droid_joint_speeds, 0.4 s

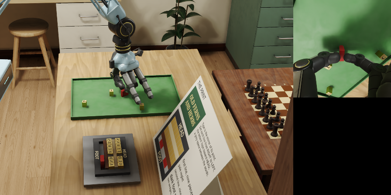R joints -41 38 -9 111 2 31 79, 590 327 35, 5 -6 -100, 68 -73 8, 6, tips 0 -16 158, 30 124 157, 0 13 161, -30 121 160. Torso joints 513. Camera 698 -1245 1030, -1 84 -55, 100 3 3

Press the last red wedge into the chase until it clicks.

[0.00, -0.01, 0.00, 0.00, 0.00, 0.02, 0.00, 1.00, 0.000, 0.003, 0.000, 0.000, -0.026, 0.020, 0.000, -0.004, -0.001, 0.000, -0.015, 0.011, 0.000]
